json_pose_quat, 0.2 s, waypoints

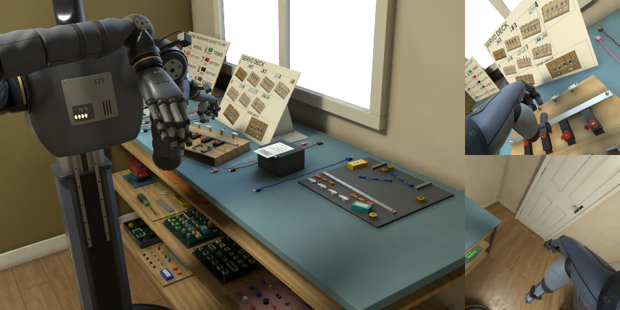R 435 72 1168, 0 0 -100, 100 0 0, 96, tips 15 -12 123, 21 106 124, 4 106 125, -13 107 122, -28 104 102. L -247 522 900, -1 6 -100, 34 -94 -6, 9, tips 17 -30 107, 18 -64 108, 6 -43 74, -10 -40 66, -22 -39 59. Base. Camera 1358 -330 1544, -79 46 -40, 52 85 -5
{"right": {"position": [0.435, 0.072, 1.168], "rotation": [0.000, -0.707, -0.707, 0.000], "gripper": 0.096, "thumb": [0.015, -0.012, 0.123], "index": [0.021, 0.106, 0.124], "middle": [0.004, 0.106, 0.125], "ring": [-0.013, 0.107, 0.122], "little": [-0.028, 0.104, 0.102]}, "left": {"position": [-0.247, 0.522, 0.900], "rotation": [0.029, -0.985, -0.172, 0.001], "gripper": 0.009, "thumb": [0.017, -0.030, 0.107], "index": [0.018, -0.064, 0.108], "middle": [0.006, -0.043, 0.074], "ring": [-0.010, -0.040, 0.066], "little": [-0.022, -0.039, 0.059]}, "base": [0.000, 0.000, 0.000]}

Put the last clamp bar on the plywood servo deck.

{"right": {"position": [0.435, 0.073, 1.168]}, "left": {"position": [-0.220, 0.554, 0.941], "rotation": [0.028, -0.987, -0.156, 0.001], "gripper": 0.008, "index": [0.018, -0.064, 0.107], "middle": [0.006, -0.044, 0.074], "little": [-0.021, -0.039, 0.059]}}
